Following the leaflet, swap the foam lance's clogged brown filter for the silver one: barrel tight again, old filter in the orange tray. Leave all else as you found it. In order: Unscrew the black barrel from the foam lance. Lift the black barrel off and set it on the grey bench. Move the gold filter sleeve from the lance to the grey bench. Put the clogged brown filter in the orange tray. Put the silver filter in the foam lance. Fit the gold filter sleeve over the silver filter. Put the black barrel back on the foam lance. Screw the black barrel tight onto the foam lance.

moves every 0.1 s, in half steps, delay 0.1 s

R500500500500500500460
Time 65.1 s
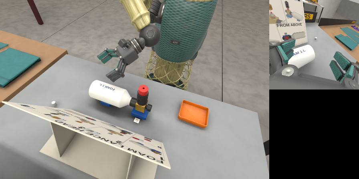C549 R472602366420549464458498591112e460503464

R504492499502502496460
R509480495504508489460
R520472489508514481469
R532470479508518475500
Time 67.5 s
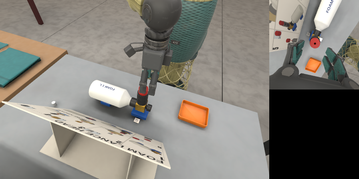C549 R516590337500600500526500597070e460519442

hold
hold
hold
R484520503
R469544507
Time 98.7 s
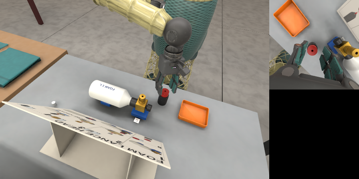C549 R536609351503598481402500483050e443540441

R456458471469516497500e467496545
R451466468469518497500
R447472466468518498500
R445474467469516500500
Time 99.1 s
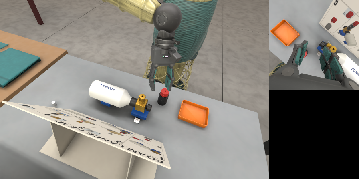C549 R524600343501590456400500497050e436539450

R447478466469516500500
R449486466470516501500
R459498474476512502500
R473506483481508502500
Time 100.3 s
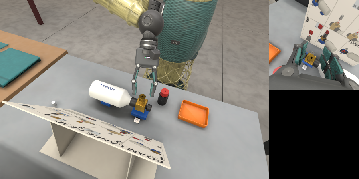C549 R512601336493575435401500511050e431541456

R498540501
R498528501
R501514502
hold
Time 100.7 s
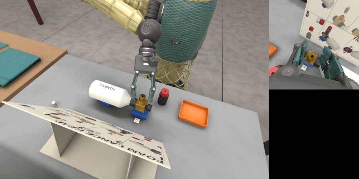C549 R511608336493575435401500511050e430544455

hold
hold
R500498500500500500460
R502498499500500500460
R502500499500500500460
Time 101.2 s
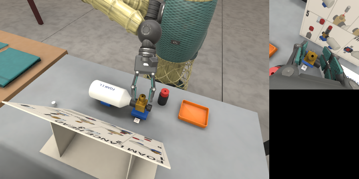C549 R511608336493575435401500511038e430544455

R501500502500500500461e494508499
hold
R500500500
hold
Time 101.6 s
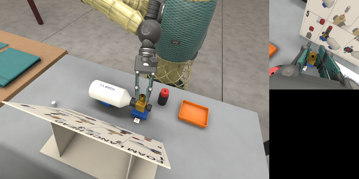C549 R512608336493575435401500511024e430545455

hold
R500488500
R500474500
R501464502
R502464506
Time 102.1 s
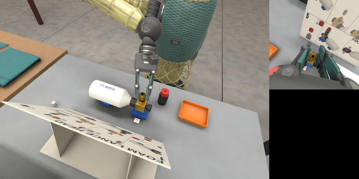C549 R512602336493575435401500511024e430543456

R506474529
R510492554
R513524570
R514554574500498500500
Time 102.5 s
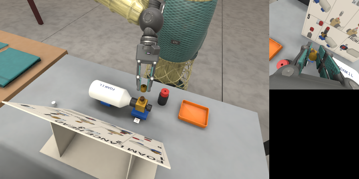C549 R513602346493575434401500511024e428541461

R514576571
R512582565e478536508
R510584551
R507586538
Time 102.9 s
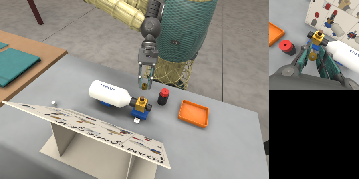C549 R516619360493575434400500510024e423548463

R505570522
R503552510
R501536504
R501524502
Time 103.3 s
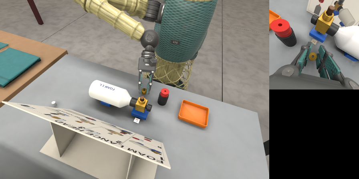C549 R516632363493575434400500510024e422553461

R500510500
hold
hold
R500504500502500499526
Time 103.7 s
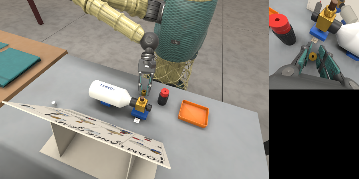C549 R516633363493575434400500510024e422554460

hold
hold
R502498499
hold
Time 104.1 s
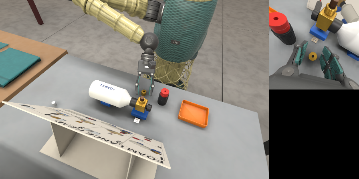C549 R516633363494576435400500510050e422554460

hold
hold
R500472500
R501444494498500501490
R498426476e507470512
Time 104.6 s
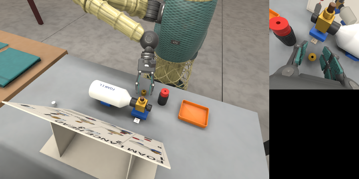C549 R516627362494575434400500510049e423551462

R492420452
R490424434
R489428426
R490434421
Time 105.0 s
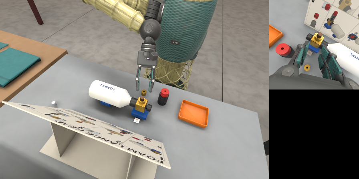C549 R514611349493575435400500510040e426544461

R488444422500502500500
R491474441
R494504464
R496522483
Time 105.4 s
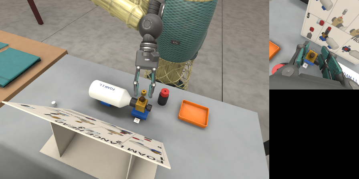C549 R512605336493576435401500511040e431542456

R498524494e494518492
R503514500
hold
R501500502
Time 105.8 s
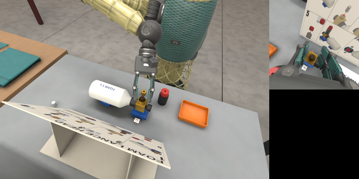C549 R512608336493576435401500511040e430544454

hold
R500500500500500500460
hold
hold
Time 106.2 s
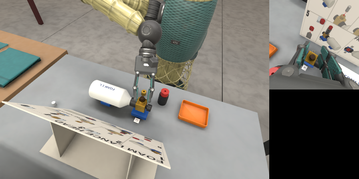C549 R512608336493576435401500511019e430544454

hold
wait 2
R500490500
R500482500
R500472500
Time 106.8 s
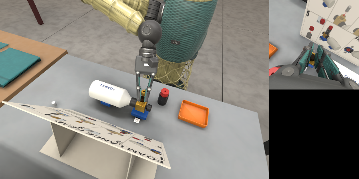C549 R512608336493576435401500511014e430544455

R503464500498498501500
R511462501498496501500
R523472502500494500500
R551490500500492500500
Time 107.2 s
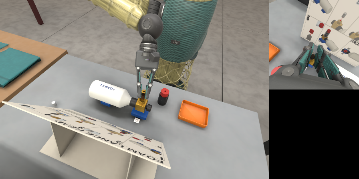C549 R514600336495575435400500508014e431541456

R581504499500488500500
R601520498500486500500
R607528498500484500500
R605534500500484500500e543506439
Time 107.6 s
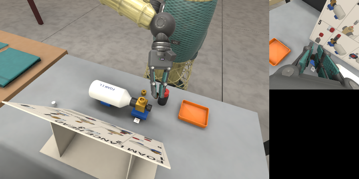C549 R534604335501575434400499498014e440539445

R602534499500484500500
R602536499499484498500
R602536499500486497500
R600538499500486500500
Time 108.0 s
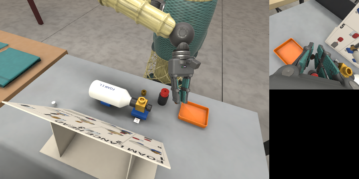C549 R553610335508575435401500488014e451540432

R591540498500486500500
R570538500500488500500
R544534500499490498500
R518520501
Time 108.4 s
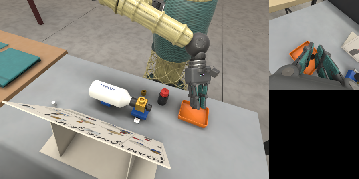C549 R571619335513576436402499479014e460543423

R506506501
hold
hold
R500518500
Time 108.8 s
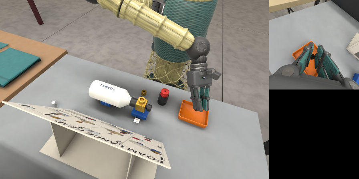C549 R572620335515575436403500478014e460543422

R500534500e498524488
R500538500
R500528500
R501520502
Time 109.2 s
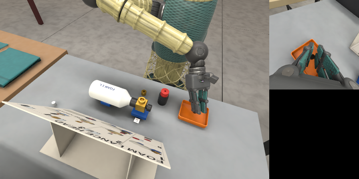C549 R572627335515575436403500478014e460548420

R501516502
R500510500
hold
hold
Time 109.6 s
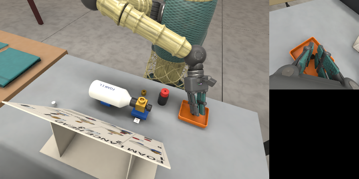C549 R572629335515575435403500478014e460549419

R500502500501500502526
hold
hold
hold
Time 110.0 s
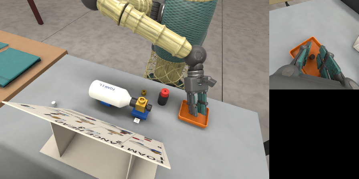C549 R572630335514575436403500478041e460549419

R500500500
hold
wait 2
R500474500500502500500
R497444500500504500524
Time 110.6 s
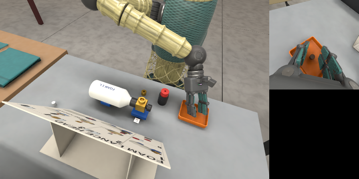C549 R572626335514575436402500479040e460548420

R484420503500508500500
R464412503500512500500
R437422502500514500500
R416438504500514500500
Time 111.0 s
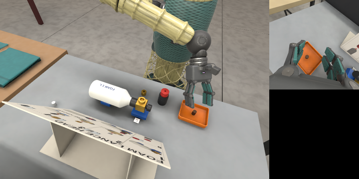C549 R564611335509575435401500486064e457538428

R400458504500516500500e441494558
R393474504500516500500
R393486504500514500500
R391492506500514500500
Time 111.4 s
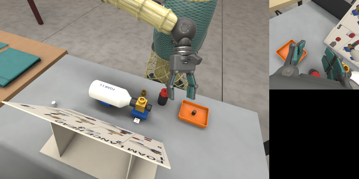C549 R542604336502575434400500497064e444538441

R391496506501516502500
R390496504501516502500
R390496504500516500500e450520556
R390498507500516500500e452524555
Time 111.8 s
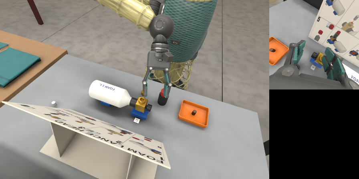C549 R518603338495575434400500508064e432541454

R389498505500516500500
R390496504501516502500
R391496506501514502500
R391496506498514501500
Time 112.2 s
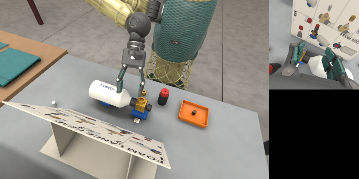C549 R494603339488576436402500519064e423545466

R389496505498516501500
R390496504500516500500e471524547
R393496504501516502500e473524543
R391498506501516502500
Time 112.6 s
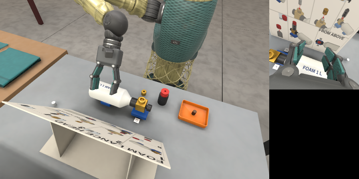C549 R469602340480576437405500530064e417550477

R391496506500516500500
R393496507500514500500
R391496506498514501500
R391498506498516501500
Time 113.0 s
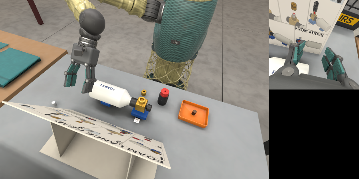C549 R445602341474575440409501540064e412554486

R391504506501516502500
R394510506501516502500e486524521
R399526505498514501500
R411540505498514501500
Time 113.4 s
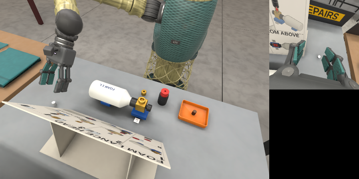C549 R422605343467576443414500550064e409559491

R441546504500512500500
R473546501501508502500
R493532501
R500518500498502501500
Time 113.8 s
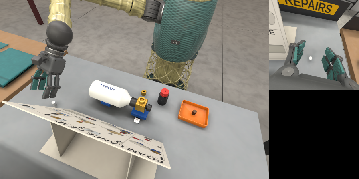C549 R413614343464576446417500555064e408562491

hold
hold
R503500500
hold
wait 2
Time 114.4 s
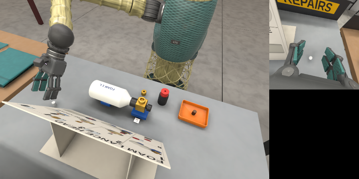C549 R413615343463575445417500556064e408563491

R502498499
hold
R503498500
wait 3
R502520499500500500476
R499542498
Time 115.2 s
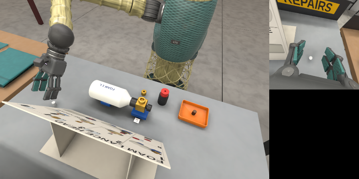C549 R414616343463575445417500556063e408563491

R499556498
R499554498
R502544499
R503532500
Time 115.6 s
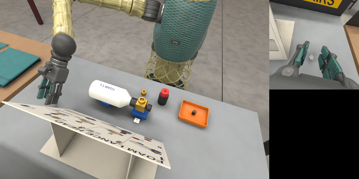C549 R413628343463575445417500556040e407567490

R501516502
hold
hold
hold
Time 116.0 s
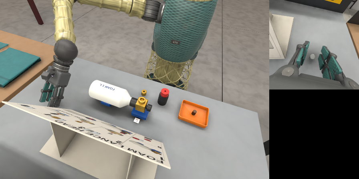C549 R413630343463575445417500556040e407567490

R502498499500500500460
hold
hold
hold
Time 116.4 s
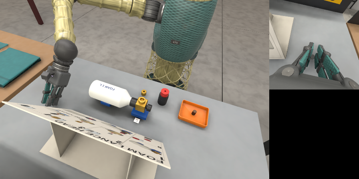C549 R413630343463575445417500556014e407567490

hold
hold
R503472500500498500500
R510444500500494500500
R532424498500490500500e505480506
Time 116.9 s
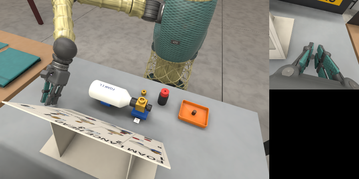C549 R414625343465575444416500554014e407566491

R556420496501488502500e507476499
R579432493501488502500
R595448493500488500500
R605466492500486500500
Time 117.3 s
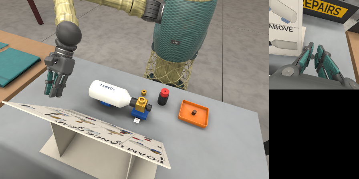C549 R429610342469575442411500546014e410560489

R607474493500486500500
R607480493502486499500
R609480491502486499500e516480466
R609478491500486500500
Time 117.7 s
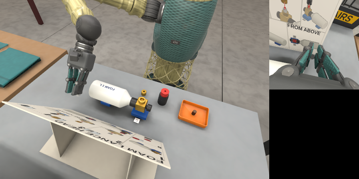C549 R453605340475575439407500537014e413554482

R609480491500486500500
R610478493499484498500
R610478493499486498500
R607480493502486499500
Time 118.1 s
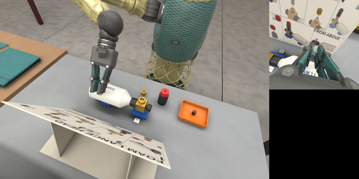C549 R479600338483575436403500526014e419548473

R609482491502486499500
R609482491500486500500e533476452
R607486493500486500500e534482449
R600504493500486500500
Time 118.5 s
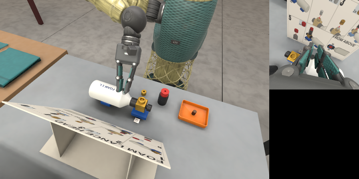C549 R499597337488576436401500517014e427542463

R585518493500488500500
R552528497499492498500
R522530498499494498500
R503522500
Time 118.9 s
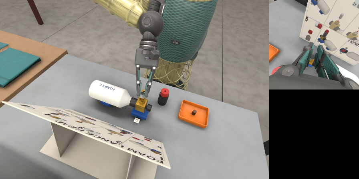C549 R512603336493575435401500510014e431542456

hold
hold
hold
hold
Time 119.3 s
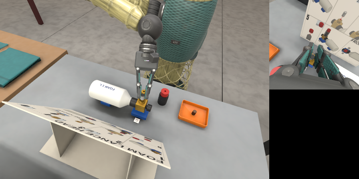C549 R512603336493575435401500510014e430542456

hold
hold
R500500500
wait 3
R501502502
R503506503
R501508502
R501508502
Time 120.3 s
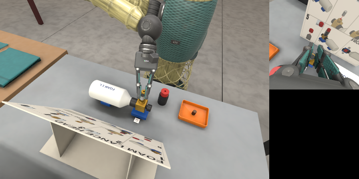C549 R512604336493575435401500510014e430543456

hold
hold
R500500500
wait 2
R500504500
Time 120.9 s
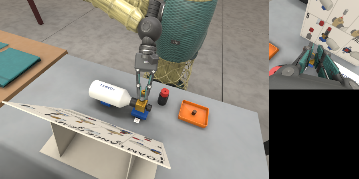C549 R512605336493575434401500510014e430543456

R500508500
R500512500
R500516500
R500514500
